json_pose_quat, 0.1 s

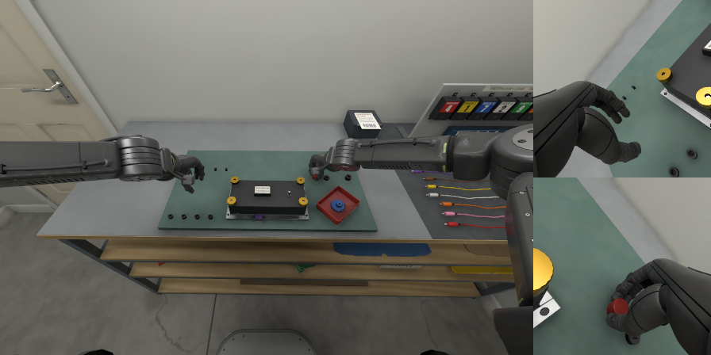R 603 -168 30, 0 0 -100, 97 24 0, 16, tips 13 24 104, 20 51 105, 5 54 105, -8 34 50, -18 33 45. L 485 195 129, 0 0 -100, -98 19 0, 34, tips 12 -16 104, 20 -62 105, 5 -63 105, -8 -34 56, -18 -33 50. Base. Head 0 49. Camera 132 0 556, 66 0 -75, 0 -100 0
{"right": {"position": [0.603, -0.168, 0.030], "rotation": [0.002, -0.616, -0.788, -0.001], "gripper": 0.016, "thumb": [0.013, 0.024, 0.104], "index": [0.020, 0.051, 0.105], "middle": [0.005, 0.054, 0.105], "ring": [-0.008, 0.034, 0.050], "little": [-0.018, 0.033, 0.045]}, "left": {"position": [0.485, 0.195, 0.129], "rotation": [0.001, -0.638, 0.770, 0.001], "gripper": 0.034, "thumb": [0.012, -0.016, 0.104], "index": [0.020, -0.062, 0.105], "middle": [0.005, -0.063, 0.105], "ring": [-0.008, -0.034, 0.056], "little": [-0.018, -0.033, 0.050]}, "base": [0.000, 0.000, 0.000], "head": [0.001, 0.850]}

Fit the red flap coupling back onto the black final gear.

{"right": {"position": [0.603, -0.167, 0.048], "rotation": [0.002, -0.598, -0.801, -0.001], "gripper": 0.000, "thumb": [0.015, 0.042, 0.098], "index": [0.018, 0.043, 0.102], "middle": [0.005, 0.046, 0.102], "ring": [-0.008, 0.035, 0.048], "little": [-0.018, 0.034, 0.043]}, "left": {"thumb": [0.012, -0.015, 0.104], "ring": [-0.008, -0.034, 0.055], "little": [-0.017, -0.033, 0.050]}, "head": [0.000, 0.850]}
